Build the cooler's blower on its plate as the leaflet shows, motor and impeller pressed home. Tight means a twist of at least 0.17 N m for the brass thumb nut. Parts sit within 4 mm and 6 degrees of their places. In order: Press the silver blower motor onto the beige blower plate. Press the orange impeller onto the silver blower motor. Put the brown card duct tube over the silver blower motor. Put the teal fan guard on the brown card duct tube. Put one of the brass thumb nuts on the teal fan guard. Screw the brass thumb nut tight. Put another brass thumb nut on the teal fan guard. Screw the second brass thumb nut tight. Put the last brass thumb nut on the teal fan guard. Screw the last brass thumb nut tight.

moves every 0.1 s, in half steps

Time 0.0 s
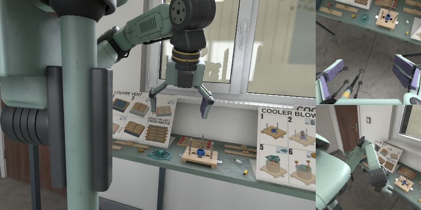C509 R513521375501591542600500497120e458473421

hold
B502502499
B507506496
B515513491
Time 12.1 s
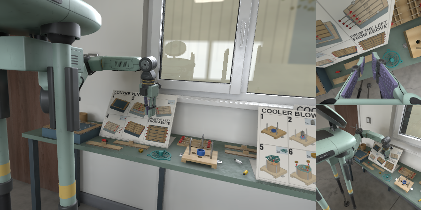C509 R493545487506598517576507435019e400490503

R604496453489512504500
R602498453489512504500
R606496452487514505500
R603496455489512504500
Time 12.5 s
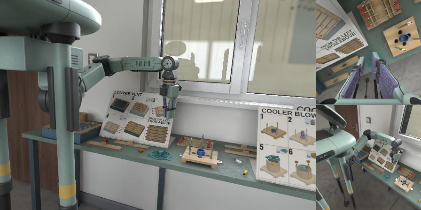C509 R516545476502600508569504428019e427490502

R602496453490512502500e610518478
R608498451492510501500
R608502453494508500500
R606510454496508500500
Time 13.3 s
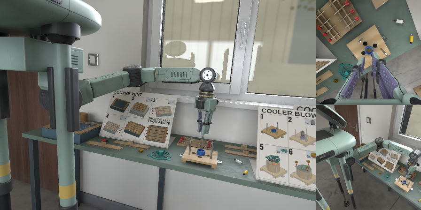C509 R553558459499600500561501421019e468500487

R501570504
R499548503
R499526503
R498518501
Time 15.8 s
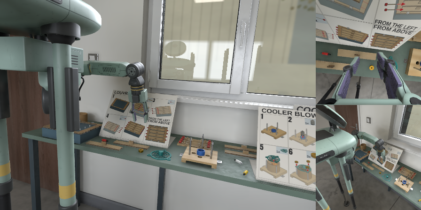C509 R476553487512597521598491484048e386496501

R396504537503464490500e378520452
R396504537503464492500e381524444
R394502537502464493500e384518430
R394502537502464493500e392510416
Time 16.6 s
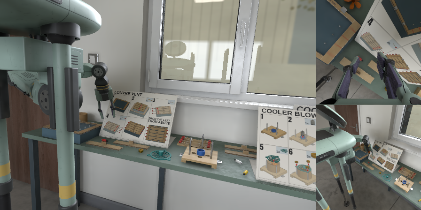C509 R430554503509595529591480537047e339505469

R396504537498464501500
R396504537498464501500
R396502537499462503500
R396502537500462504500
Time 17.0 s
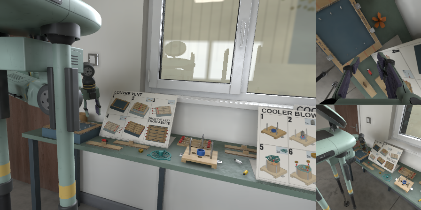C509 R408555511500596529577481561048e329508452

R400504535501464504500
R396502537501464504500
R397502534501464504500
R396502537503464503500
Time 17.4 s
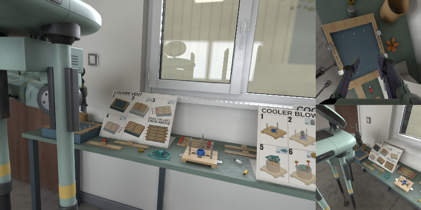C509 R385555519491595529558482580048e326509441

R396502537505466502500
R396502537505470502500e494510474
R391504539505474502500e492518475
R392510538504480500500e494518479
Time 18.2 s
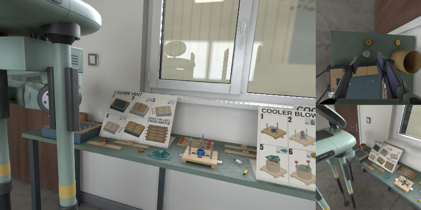C509 R343564534482594529532478592048e323516432

R485536510
R498524505503500501500
R501516504
hold
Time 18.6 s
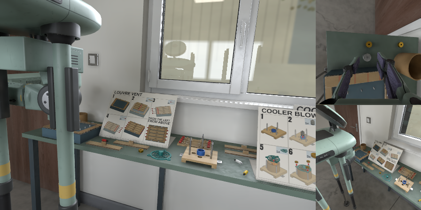C509 R342569535482594529532477592048e323519432

hold
hold
R500500500
R501502502497500499500
R498510505489500494500
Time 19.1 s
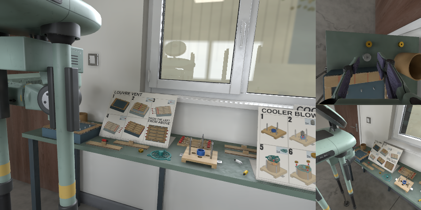C509 R342569536483594528532479592048e323519433

R497518510480500487500
R498524512471500481500
R499526509469500480500
R500530506472500483500
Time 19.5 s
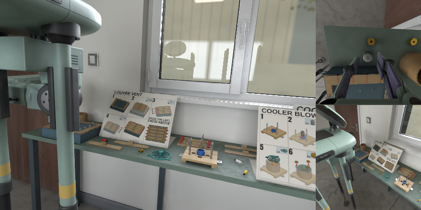C509 R342574538496600508531494595048e325520443

R500534504478500487500
R501532502
R500524500497500499471
R499512498
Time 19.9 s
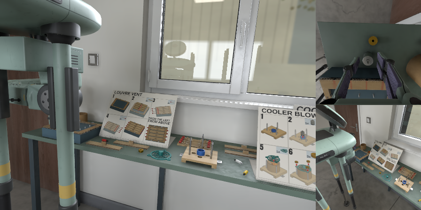C509 R342581538500600500530500595045e327523449

hold
hold
hold
hold
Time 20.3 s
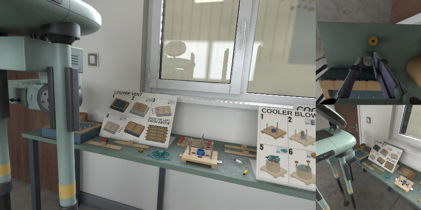C509 R342581538500600500530500595027e327523449

hold
hold
R500496500
R500472500
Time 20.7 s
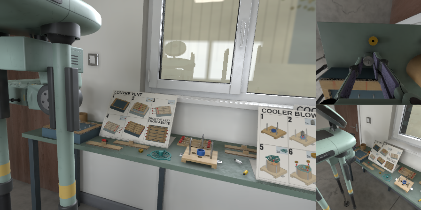C509 R342580538500600500530500595026e327523449

R500444500
R500412500500502500500
R506394498500506500500
R533396487502510499500
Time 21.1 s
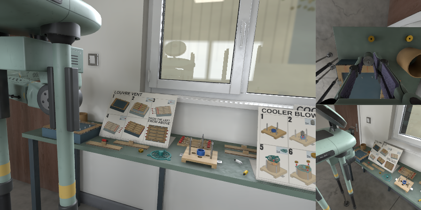C509 R343560537500600501533499594026e328514449

R566414476502512499500e504448488
R590446467504516499500e503448481
R605474461505520496500
R611490460507522495500
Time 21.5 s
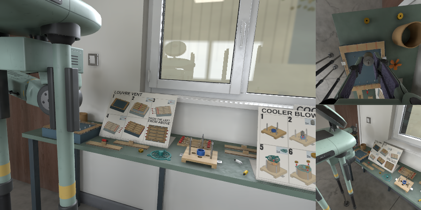C509 R363550530501600505545495589026e328504445

R613494460509524494500
R610498459511526496500
R612498458513528495500
R609498461513528495500
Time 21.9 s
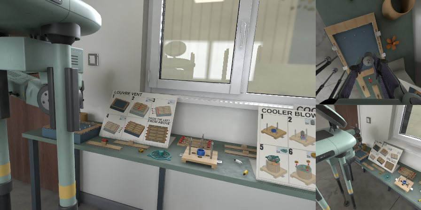C509 R387549521505599513561486578026e328504444

R613498460514528497500
R611496460512528497500e508506531
R611496460512528497500e514500540
R612498462513528499500e522488549
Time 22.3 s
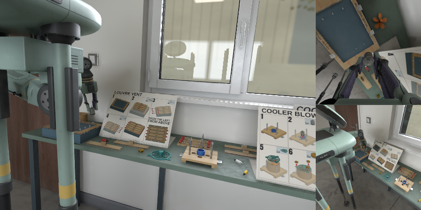C509 R408548514509598520574480564026e330504450

R613498460512528502500e530478559
R614496457510528503500e541484576
R614496457508528503500e552488589
R615496459506528504500
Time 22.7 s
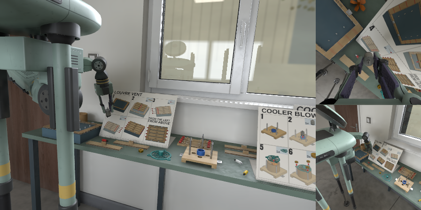C509 R435547503511596526588478543026e339499466

R611496460504528505500
R610496459502528506500
R610496459500528506500e605472586
R612496458498528507500e620494590
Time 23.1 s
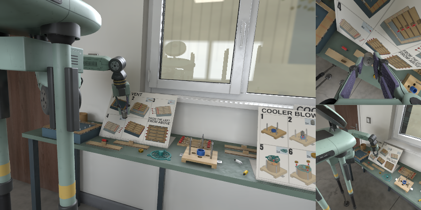C509 R459546495511596525596483524026e359490485

R612496458498528507500e629512587
R610496459497528508500e635504569
R610496459493528509500e636492550
R610496459493526509500
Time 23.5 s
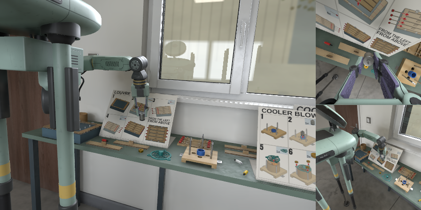C509 R484546485508598519600491503026e389490500

R608496457492526507500
R606494458490528508500
R607496460490528506500
R609496459490528506500e620514498
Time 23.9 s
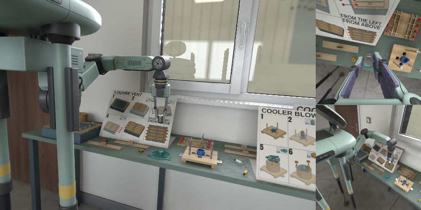C509 R507545476505599511599497483026e417488503

R605496461490526506500
R607496460490526506500
R610496459491526504500
R610498459494522500500
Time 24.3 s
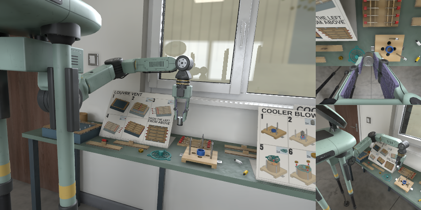C509 R531544467500600502594500465026e443492498

R612504458496520500500
R606528463497516499500
R591554468497512499500
R557580482499508498500
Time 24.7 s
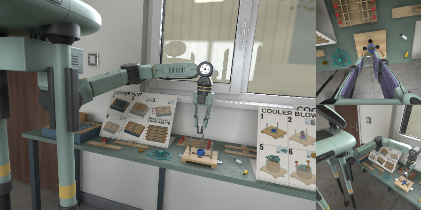C509 R552552459499600500589501454026e465497488

R524592495
R503574503
R500552504499500498500
R499528503
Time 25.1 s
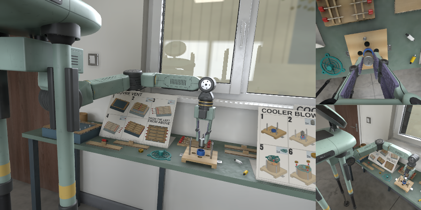C509 R554567459500600500589500454026e468505488

R499516503
R500508500
R500502500
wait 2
R500502500
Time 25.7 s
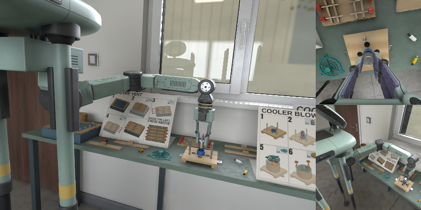C509 R553568459500600500589500454026e468506489

R500506500
R500514500501500502500
R500520500
R500522500
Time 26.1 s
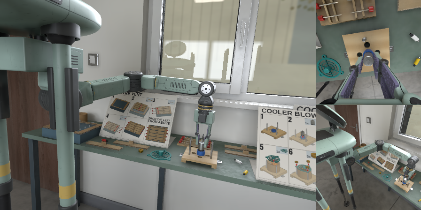C509 R554571459500600500589500454026e468507488

R500522500
R500524500
R500522500
R500522500
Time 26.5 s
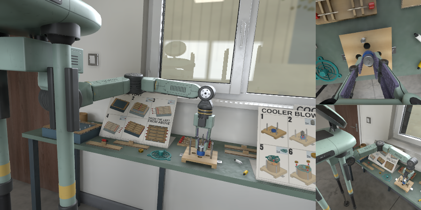C509 R554575459500600500589500454026e469509489

R500528500e498524505
R500530500e498524505
Re499514503
hold
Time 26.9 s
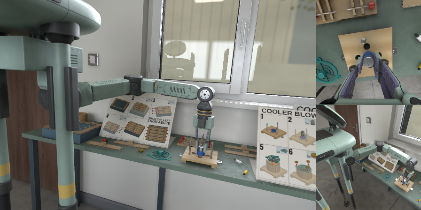C509 R554576459501600500589500454027e469511489

hold
hold
R499514498498500501490
R499506498
R499498498
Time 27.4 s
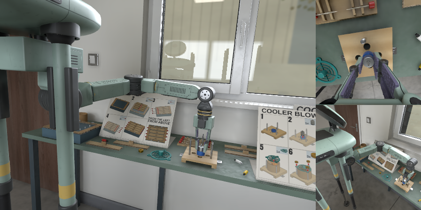C509 R554577459500600500589500454026e469511489

R499492498
R499490498
hold
hold
R499490498500500500512
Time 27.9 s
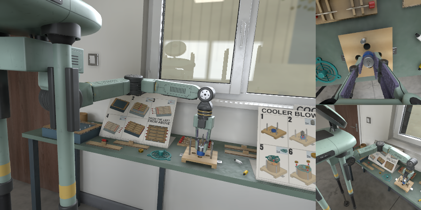C509 R554577459500600500589500454026e468511489

hold
R499492498
hold
hold
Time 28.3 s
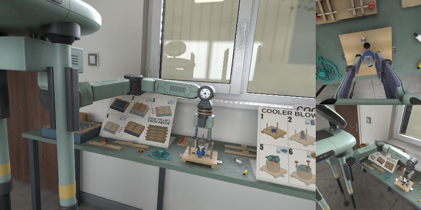C509 R553575459500600500589500454038e468510489

hold
R500486500
R500462500
R496432501
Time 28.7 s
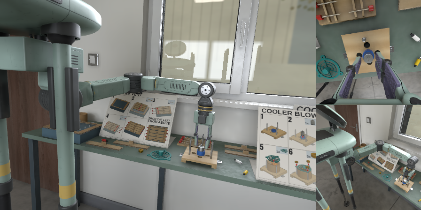C509 R553570459500600500589500454038e468508489

R489406504
R465408516502502499494
R431430527504502499500
R406462539506500498500
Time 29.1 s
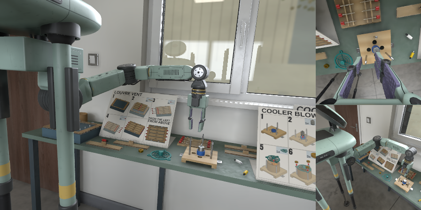C509 R543552463502600502588500453032e460498492

R393486544507500495500
R390502543509502494500
R391506545510502494500e381496541
R391506545512502491500
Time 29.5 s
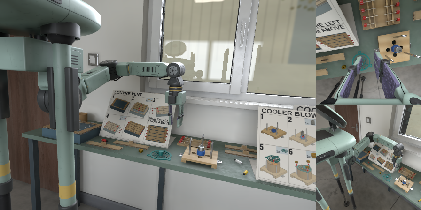C509 R519552472508599510588498452032e435495502

R391508545512502491500
R392508543510502492500
R391508545510502492500
R391506545510502492500
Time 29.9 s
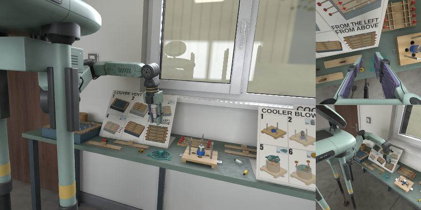C509 R496553482516597518587495450032e406495505

R390506543510500494500e364522483
R388506544509500496500
R391506545508502499500
R391506545508502499500
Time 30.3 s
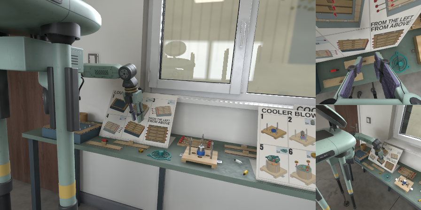C509 R472554492520595525586495449032e375500499

R390506543507500502500
R388506544506500504500
R389506546507500506500
R387506547505500507500e411536415
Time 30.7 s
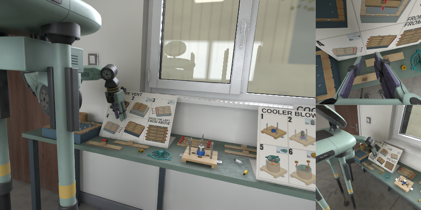C509 R447555502518594529586500449032e349508482

R387506545504500509500e421532413
R390506543503500512500e436526420
R387506545503498514500
R388506544503498512500
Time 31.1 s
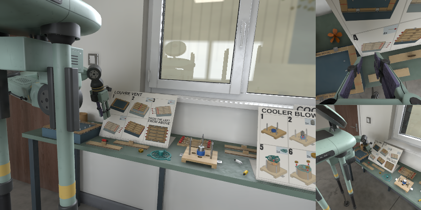C509 R423557511511594531586507449032e334514463

R391506545501498514500
R395506550501500514500
R401506559503500514500
R419504577503498512500
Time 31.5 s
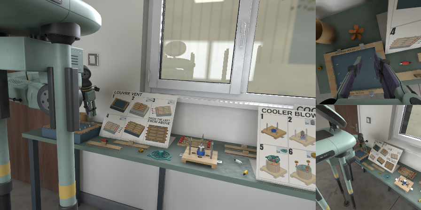C509 R400558523502595532585516449032e328517450

R453502598502498510500
R486508613503500507500
R519516613504500505500
R530532598
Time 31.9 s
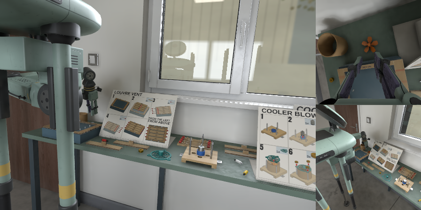C509 R397560544498594533584519449032e333515462

R528554575503500503500
R517560547
R510550526
R506534510
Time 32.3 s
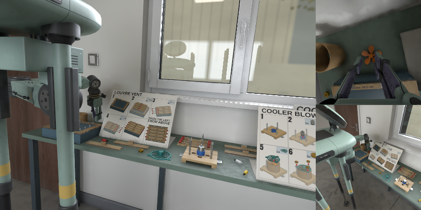C509 R401572555497594534584521450032e339520471

R503522503
R503510501
hold
hold
hold
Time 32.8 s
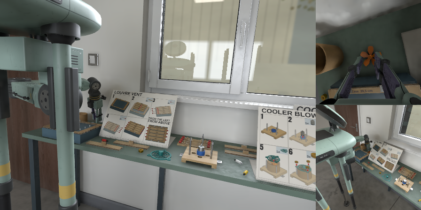C509 R401574556497594534584521450032e339521471

R500508504488500498500
R499516509475500497500e523506530
R500522511467500498500e535510544
R501522508464500497500e538508547
